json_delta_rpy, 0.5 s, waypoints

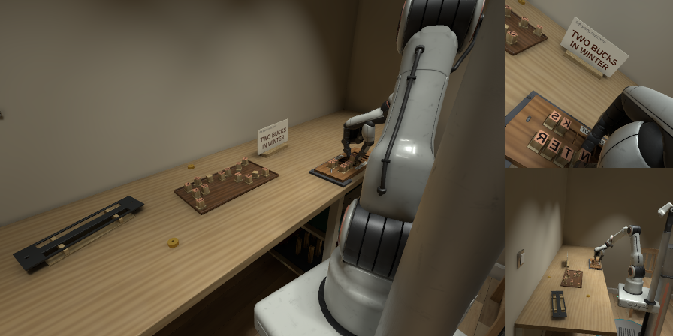R 431 -437 864, 3 1 -100, 99 14 3, 5, tips 22 47 176, 23 83 178, 10 64 90, -14 61 80, -31 59 72. Base. Camera -101 355 1264, 75 -48 -46, -54 -84 -2

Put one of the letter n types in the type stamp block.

{"arm": {"position": {"x": 0.2, "y": 0.1, "z": -19.9}, "rotation": {"roll": -0.3, "pitch": -0.3, "yaw": -0.1}, "grip": 0.00, "thumb": {"thumb_x": 0.0, "thumb_y": 3.8, "thumb_z": -0.9}, "index": {"index_x": 0.0, "index_y": -4.1, "index_z": -0.7}, "middle": {"middle_x": -0.8, "middle_y": -1.0, "middle_z": 2.2}, "ring": {"ring_x": 0.0, "ring_y": -1.0, "ring_z": 2.0}, "little": {"little_x": 1.0, "little_y": -1.0, "little_z": 2.0}}, "base": {"forward": -0.1, "left": 0.0, "turn_left": 0.0}}
